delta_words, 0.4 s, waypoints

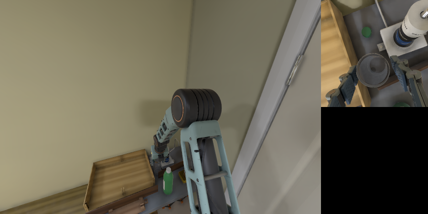R -19 634 542, -8 94 32, 96 0 26, 65. Base. Camera 741, 0 38 92, 100 0 0

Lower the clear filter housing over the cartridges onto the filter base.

R right 1 tipaway 0 close 25 B500500500
